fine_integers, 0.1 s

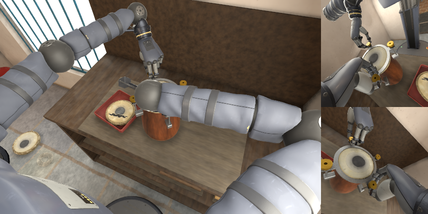R 469 -66 293, 1 0 -100, 99 -14 1, 19, tips 14 29 124, 24 63 125, 6 63 125, -11 43 56, -22 42 51. L 610 82 294, -1 0 -100, 61 79 -1, 19, tips 18 -30 124, 24 -63 125, 6 -63 125, -10 -43 56, -22 -42 51. Base. Camera 143 -209 789, 53 29 -80, 43 -90 -4
46871,-6617,29340,23659,20593,82,1917,1446,2891,12440,2396,6336,12519,637,6280,12517,-1055,4335,5563,-2216,4240,5087,60987,8186,29411,-10068,-29677,67,1862,1840,-2957,12407,2354,-6318,12482,609,-6320,12500,-998,-4268,5578,-2160,-4155,5075,0,0,0

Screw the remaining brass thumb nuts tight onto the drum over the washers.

46958,-6557,29321,23545,20857,97,1810,1346,2791,12440,2396,6436,12519,637,6480,12517,-1077,4370,5542,-2148,4157,5153,61072,8102,29392,-9824,-29812,-41,1793,1840,-2857,12407,2354,-6418,12482,609,-6420,12500,-1013,-4293,5543,-2119,-4154,5076,1,-1,-2
